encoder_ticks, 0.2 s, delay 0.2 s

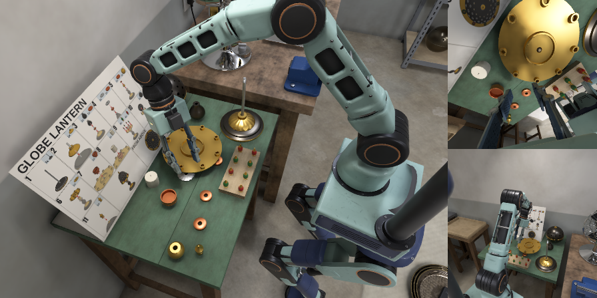R joints -9 37 9 86 8 74 36, 474 185 92, -33 14 -93, -39 -92 0, 52. Torso joints 255. Camera 136 575 799, 29 -54 -79, -88 -48 0
1940,2473,2145,3027,2143,2885,2459,52,255

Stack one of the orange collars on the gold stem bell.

1851,2437,2175,3137,2162,2789,2535,52,255
